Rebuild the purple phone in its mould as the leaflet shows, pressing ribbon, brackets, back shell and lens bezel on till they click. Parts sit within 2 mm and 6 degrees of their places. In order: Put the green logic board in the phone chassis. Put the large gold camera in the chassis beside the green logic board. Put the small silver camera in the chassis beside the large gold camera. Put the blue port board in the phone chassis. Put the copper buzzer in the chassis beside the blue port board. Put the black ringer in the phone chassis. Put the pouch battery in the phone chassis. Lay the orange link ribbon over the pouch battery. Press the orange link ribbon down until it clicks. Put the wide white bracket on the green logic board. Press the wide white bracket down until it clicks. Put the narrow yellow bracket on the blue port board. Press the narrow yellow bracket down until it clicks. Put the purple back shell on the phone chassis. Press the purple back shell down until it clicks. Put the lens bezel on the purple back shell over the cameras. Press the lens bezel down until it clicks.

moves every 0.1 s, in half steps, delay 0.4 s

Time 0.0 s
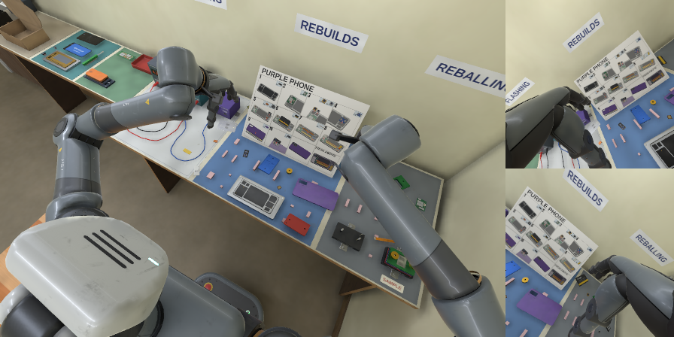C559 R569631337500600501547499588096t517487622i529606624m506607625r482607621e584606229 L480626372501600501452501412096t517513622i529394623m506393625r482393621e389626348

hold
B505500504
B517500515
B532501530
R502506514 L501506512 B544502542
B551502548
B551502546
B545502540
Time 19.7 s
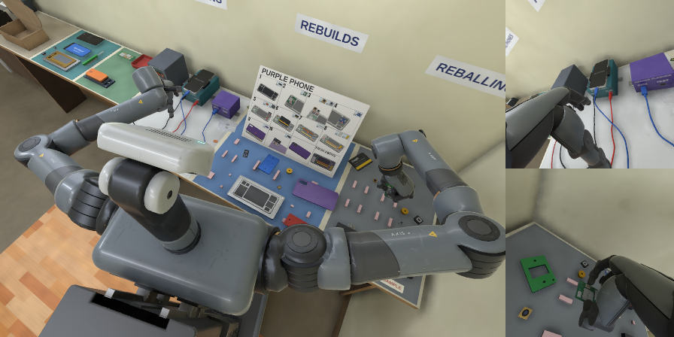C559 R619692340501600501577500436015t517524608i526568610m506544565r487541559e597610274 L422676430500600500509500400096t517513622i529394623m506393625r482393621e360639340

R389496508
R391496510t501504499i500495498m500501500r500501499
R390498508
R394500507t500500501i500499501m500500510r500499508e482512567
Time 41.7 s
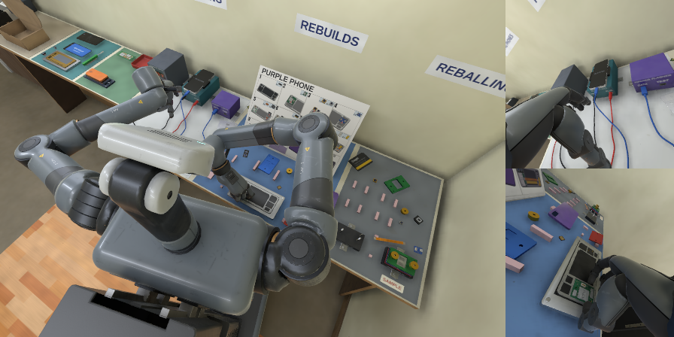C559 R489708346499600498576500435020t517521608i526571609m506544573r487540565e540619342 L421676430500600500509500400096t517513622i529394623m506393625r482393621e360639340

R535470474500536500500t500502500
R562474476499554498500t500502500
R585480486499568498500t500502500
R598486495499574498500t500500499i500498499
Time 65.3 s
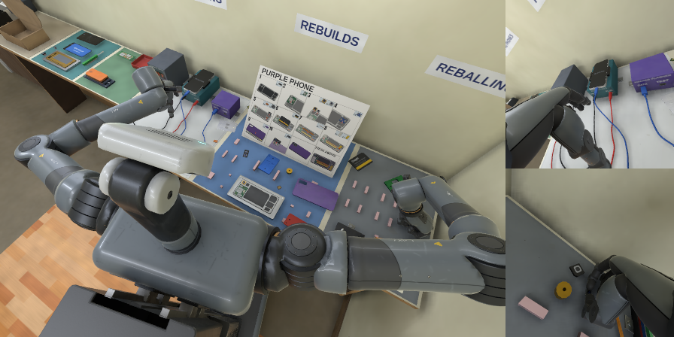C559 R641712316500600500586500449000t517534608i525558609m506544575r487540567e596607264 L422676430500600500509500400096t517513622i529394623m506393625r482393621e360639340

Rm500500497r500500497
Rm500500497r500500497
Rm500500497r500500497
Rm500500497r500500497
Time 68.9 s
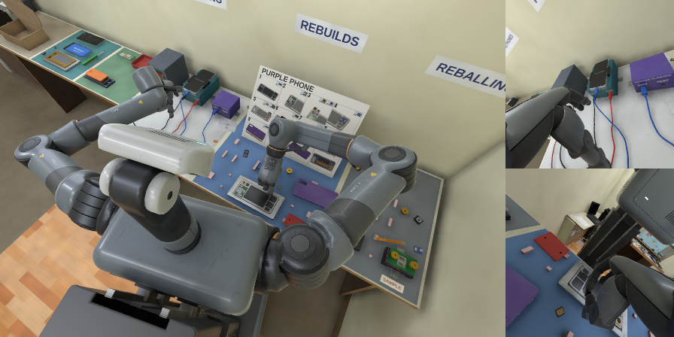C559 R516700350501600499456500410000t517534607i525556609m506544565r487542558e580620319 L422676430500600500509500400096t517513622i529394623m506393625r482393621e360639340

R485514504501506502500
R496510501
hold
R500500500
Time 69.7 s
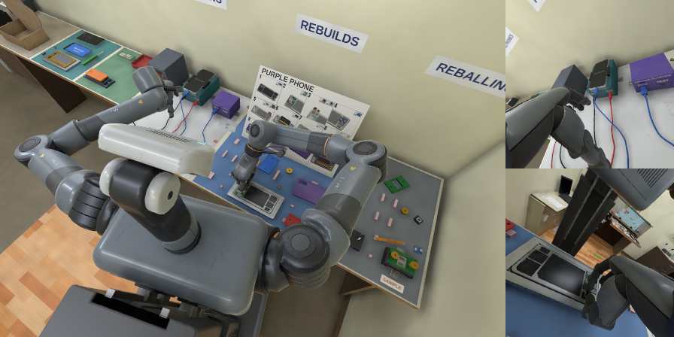C559 R495706356500600499436499423000t517534607i525556609m506544565r487542558e571627327 L422676430500600500509500400096t517513622i529394623m506393625r482393621e360639340

R500512500500498500500
R500510500
R500506500
R500504500
hold
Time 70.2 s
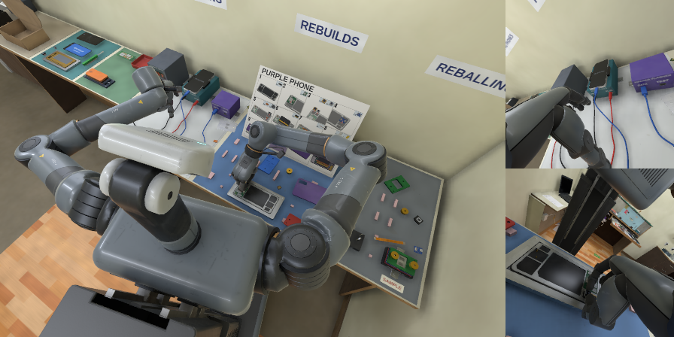C559 R495707356500600500436500423000t517534607i525556609m506544565r487542558e571627328 L422676430500600500509500400096t517513622i529394623m506393625r482393621e360639340

hold
hold
hold
hold
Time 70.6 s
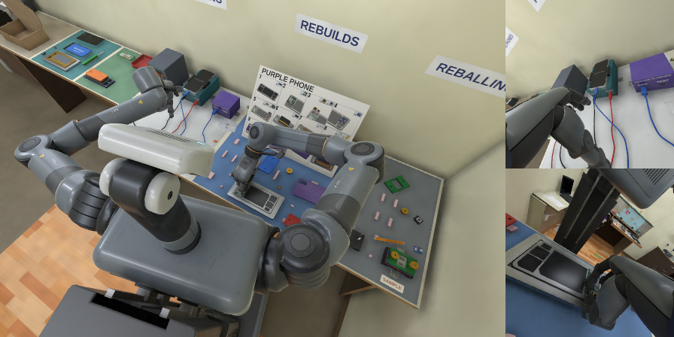C559 R495709356500600500436500423000t517534607i525556609m506544565r487542558e571628328 L422676430500600500509500400096t517513622i529394623m506393625r482393621e360639340

R500500500t500502500i500498499
R500498500t501500500i500499500
Rt500499500i500501500
Rt500498500i500502500
Rt499497500i500503500
Rt500499500i501504500m500500504r500499503
Rm500500506r500499505
Rm500499507r500499505
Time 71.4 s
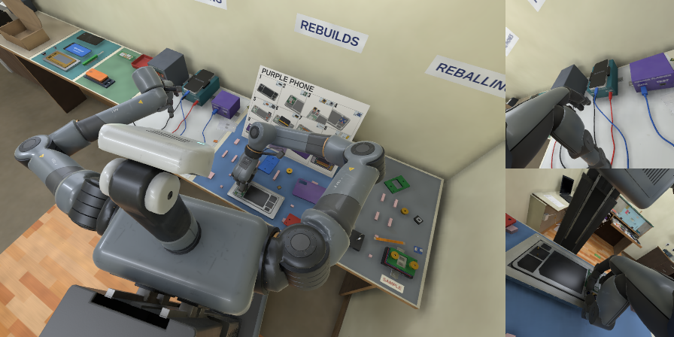C559 R495708356500600500436500423000t518533607i525556609m506544565r487542558e571628328 L422676430500600500509500400096t517513622i529394623m506393625r482393621e360639340

Rm500500506r500499505
Rm500500504r500499504
R500498500t500498500i500503500
R500488500t500492500i501508500m500500502
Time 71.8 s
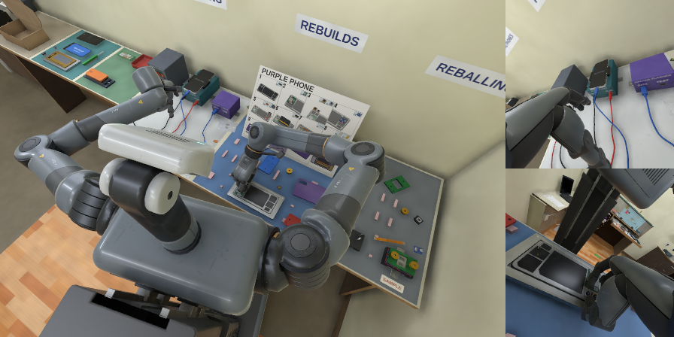C559 R495708356500600500436500423004t517532607i525560609m506544569r487541562e571628328 L422676430500600500509500400096t517513622i529394623m506393625r482393621e360639340

R504478501t500487500i501513500m500500501
R526474512502496499500t500485503i501516503
R553476521502490499500t500482510i502518510
R581478516502484501500t500485513i501514513
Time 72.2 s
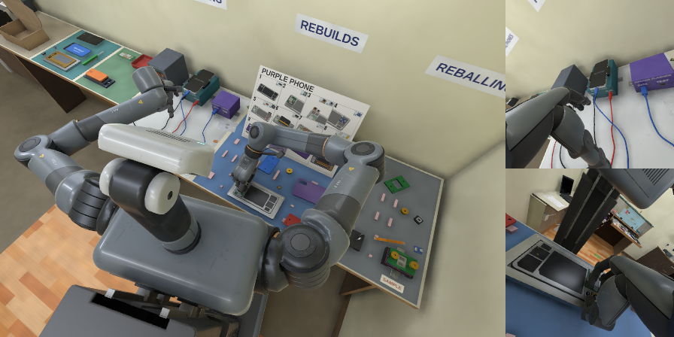C559 R495708356500600500436500423005t517531607i525562609m506544574r487540566e571628328 L422676430500600500509500400096t517513622i529394623m506393625r482393621e360639340

R599482501501480502500e539474467
R607486489502476501500i500503504
R605488483502474501500t500498501
R604490477502474501500
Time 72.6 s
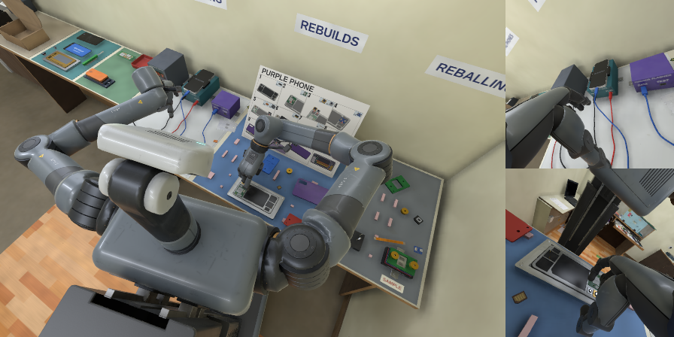C559 R503703359500600501440500420034t517513614i527582616m506544575r487540566e573625326 L421676430500600500509500400096t517513622i529394623m506393625r482393621e360639340

R605492475502474501500
R604494471502472499500
R603496469504472499500
R603496467504474499500
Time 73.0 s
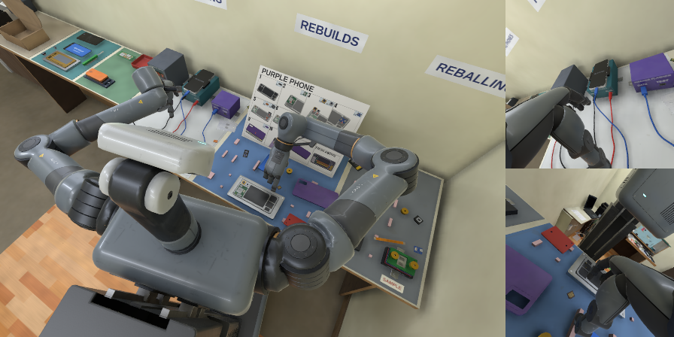C559 R526700357498600503456501410044t517505621i527588622m506544575r487540566e582620317 L422676430500600500509500400096t517513622i529394623m506393625r482393621e360639340

R602498465502474499500e523478446
R600498464502472501500e518476450
R600498464504472501500
R600500462504474499500
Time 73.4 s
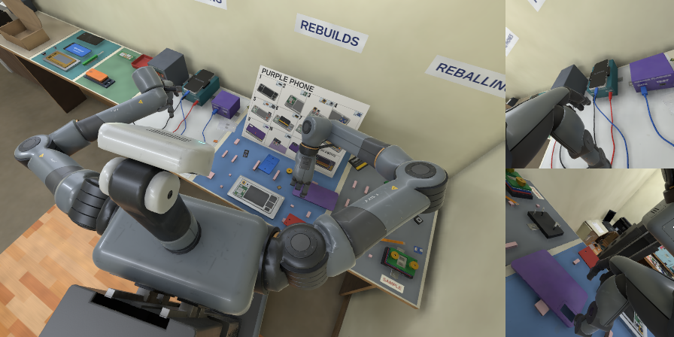C559 R549698351496600505475504403045t517505621i527588622m506544575r487540566e589616305 L422676430500600500509500400096t517513622i529394623m506393625r482393621e360639340

R599500460504474499500
R599500458504472499500
R599500458506472498500
R598502456506472498500
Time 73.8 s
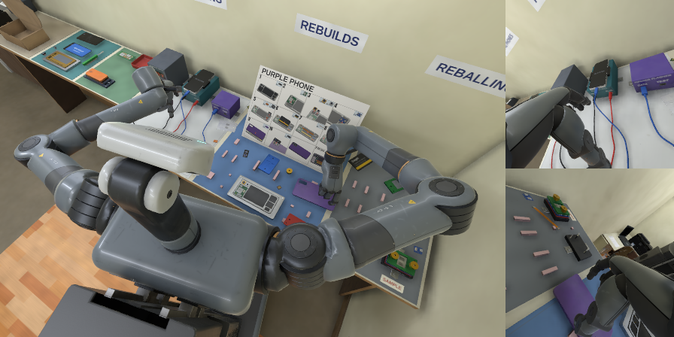C559 R571698343494600507495507400045t517505621i527588622m506544575r487540566e594611293 L421676430500600500509500400096t517513622i529394623m506393625r482393621e360638340

R598502454506472498500
R597502452505474497500
R595504451505474497500
R592506447506472498500
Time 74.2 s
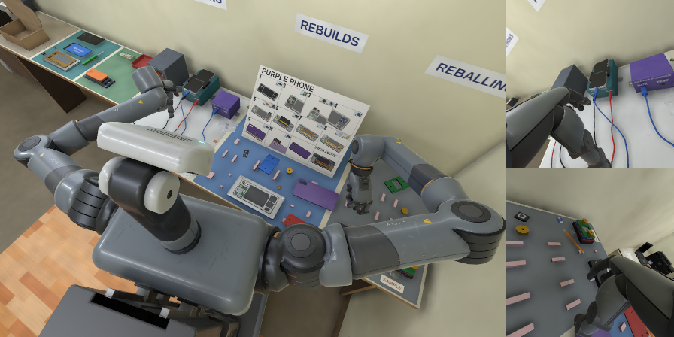C559 R593698334493599510515511402045t517505621i527588622m506544575r487540566e596608279 L422676430500600500509500400096t517513622i529394623m506393625r482393621e360638340

R591506443506472498500
R587508438506474498500
R577512432505476497500
R552512439503480497500
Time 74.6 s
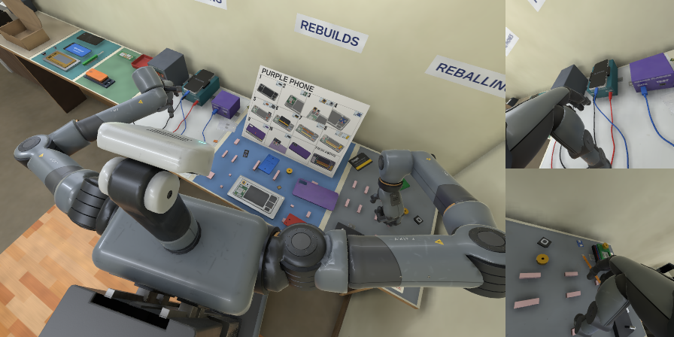C559 R614699323492599512535514408045t517505621i527588622m506544575r487540566e596606267 L422676430500600500509500400096t517513622i529394623m506393625r482393621e360638340

R527510452502486499500
R508508469502494499500
R499506482
hold
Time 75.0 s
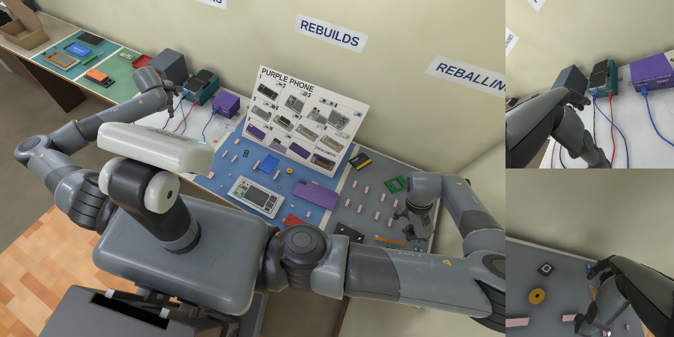C559 R632701309490599514552517417045t517505621i527588622m506544575r487540566e594604255 L422676430500600500509500400096t517513622i529394623m506393625r482393621e360638340

hold
hold
hold
hold
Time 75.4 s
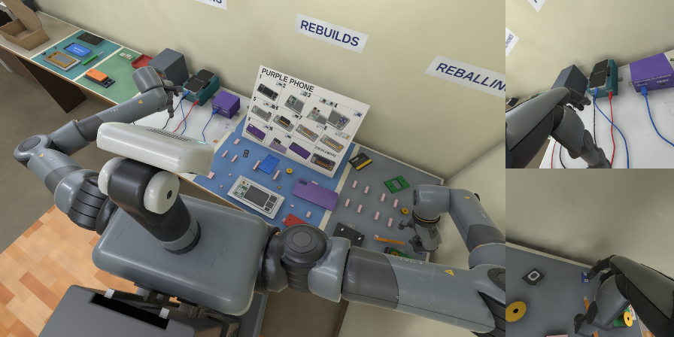C559 R634702303490598514556518419045t517505621i527588622m506544575r487540566e592602250 L422676430500600500509500400096t517513622i529394623m506393625r482393621e360638340

R501508498
R505516497
R505518497
R504514499
R502508499
R500504500
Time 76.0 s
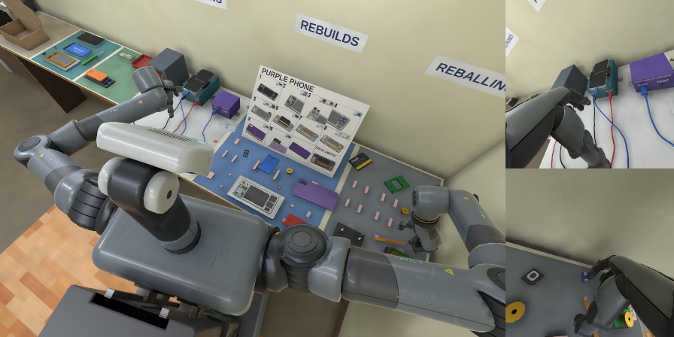C559 R634704303490598514556518419045t517505621i527588622m506544575r487540566e592602250 L421676430500600500509500400096t517513622i529394623m506393625r482393621e360638340

hold
hold
Ri500501500
hold
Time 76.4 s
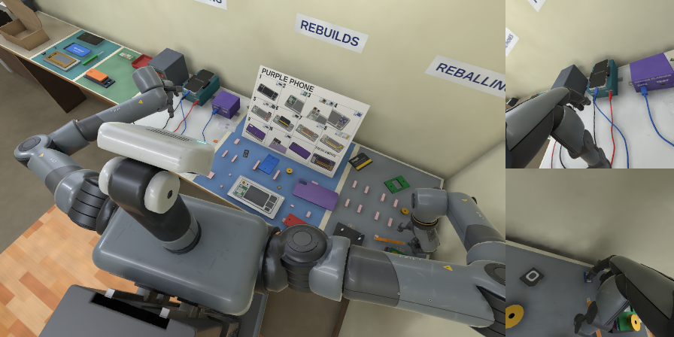C559 R635706303490598514556518419045t517505621i527587622m506544575r487540566e593603251 L422676430500600500509500400096t517513622i529394623m506393625r482393621e360638340

R497502503
R494504510
R489504515
R487504520
R487504522
R487504522
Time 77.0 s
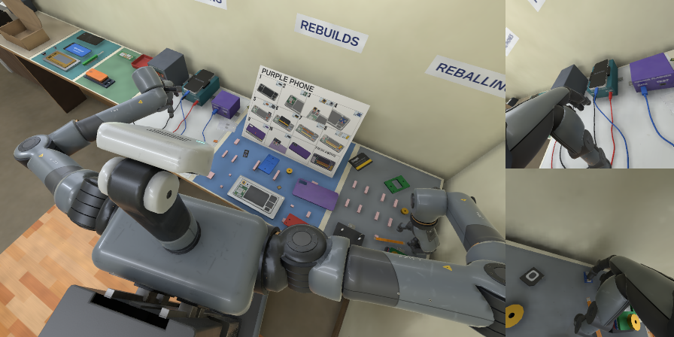C559 R635706303490598514556517419045t517505621i527588622m506544575r487540566e593603252 L421676430500600500509500400096t517513622i529394623m506393625r482393621e360638340

R485504522i500499500
R486504524
R489504520
R491502515i500498500
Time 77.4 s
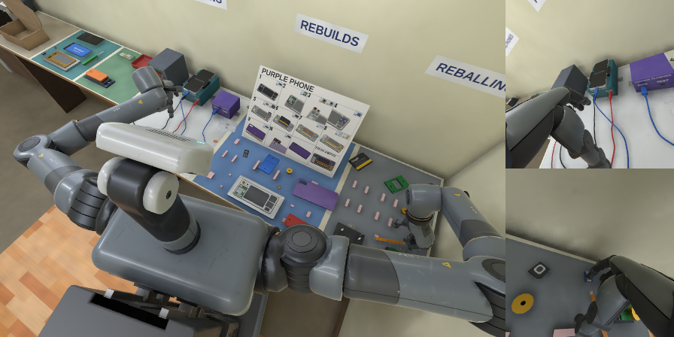C559 R632706307491599514556517419045t517505621i527589622m506544575r487540566e594604254 L421676430500600500509500400096t517513622i529394623m506393625r482393621e360638340

Ri500498501
hold
hold
hold
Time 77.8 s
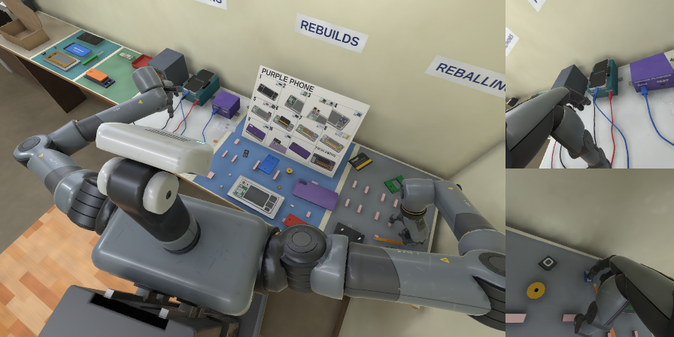C559 R630706311491599514556517419045t517505621i527589622m506544575r487540566e594605256 L421676430500600500509500400096t517513622i529394623m506393625r482393621e360638340

R499492502t500501500i500499499
R500480500500498500500t500506493i500494491
R503478497499492498500t500512487i499489486
R506484492497486495500t500511488i499490488
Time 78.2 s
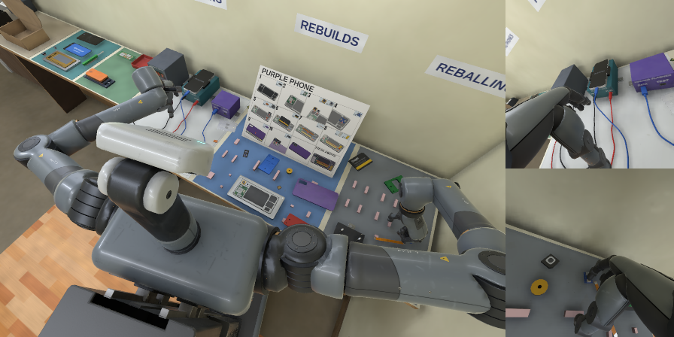C559 R629706312490599514556517419044t517505621i527587623m506544575r487540566e595605256 L421676430500600500509500400096t517513622i529394623m506393625r482393621e360638340

R511492487494480493500t500510493i499491494
R513500486494474491500t500509498i499492499
R514504484494472491500t500506499i500495500
R514508484492474492500i500496500
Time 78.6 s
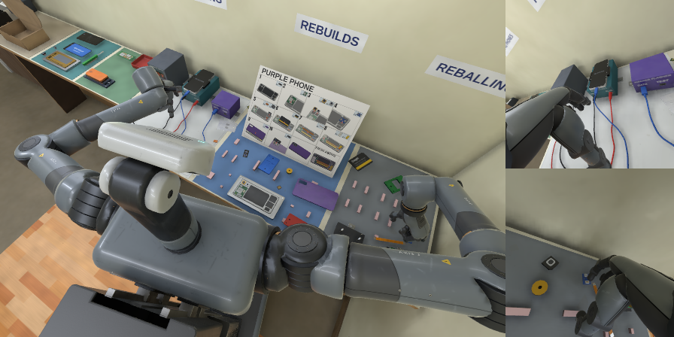C559 R630703312490599514558517420034t517511615i527580615m506544575r487540566e594604255 L422676430500600500509500400096t517513622i529394623m506393625r482393621e360638340

R514512484492474492500
R513516486492474492500i500499500
R511518487494480493500t500498500i500499500
R506518492497486497500t500501500i500497499m500500498r500500499
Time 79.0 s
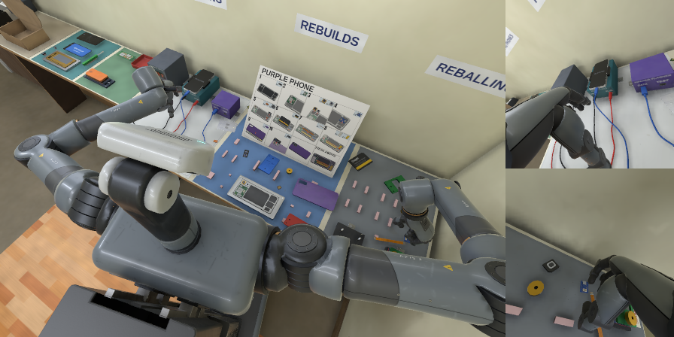C559 R632703309495600508572509432018t517522608i526569609m506544575r487540566e593603252 L422676430500600500509500400096t517513622i529394623m506393625r482393621e360638340

R503514495498492499500t500499500i500499500m500501500r500500501
R501508498t500502500i500501500
R502504499m500500501r500500501
R500502500
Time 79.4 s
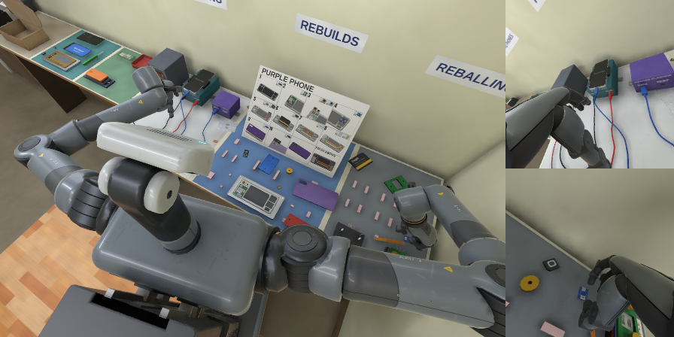C559 R635706305499600501584501445016t517523607i526568609m506544575r487540566e593603251 L422676430500600500509500400096t517513622i529394623m506393625r482393621e360638340

hold
hold
R502508499500498500500
R505516497
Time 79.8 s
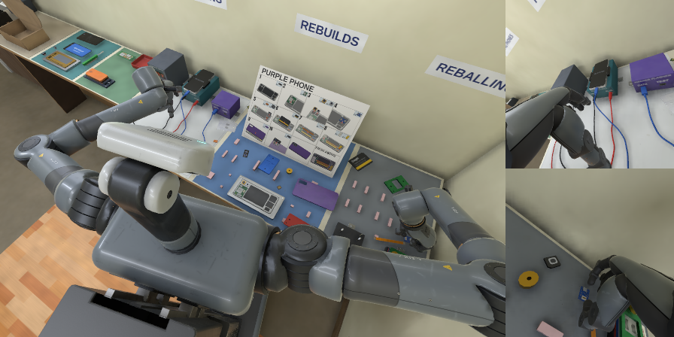C559 R636708305500600500586500449016t517524608i526568609m506544575r487540567e593603252 L422676430500600500509500400096t517513622i529394623m506393625r482393621e360638340

R505518497500498500500
R503516497
R501512498
R500506500
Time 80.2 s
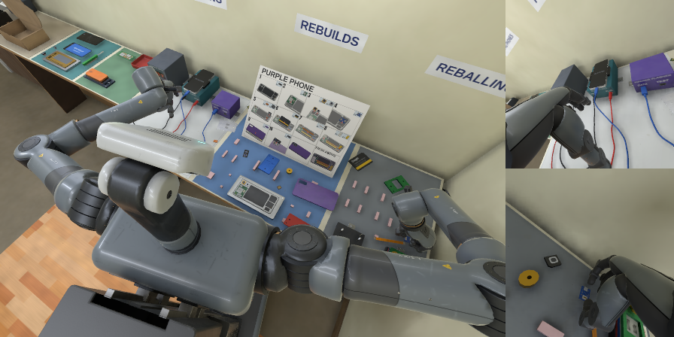C559 R636709304500600500586500449015t517525608i526568609m506544575r487540567e593604252 L421676430500600500509500400096t517513622i529394623m506393625r482393621e360638340

hold
hold
Rt500503500i500498500
Rt500505500i500496500
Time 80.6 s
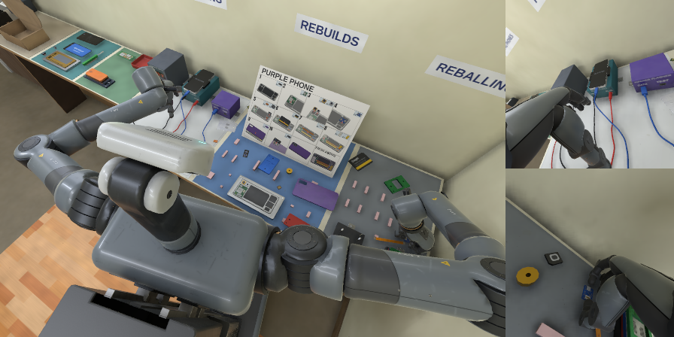C559 R637712304500600500586500450015t517525607i526568608m506544575r487540567e594604254 L421676430500600500509500400096t517513622i529394623m506393625r482393621e360638340

hold
R500502500i500496501
Ri500496501
Rt500499500i500499500r500500499
Rt501501499i500498499m500500497r500500497
Ri500498498
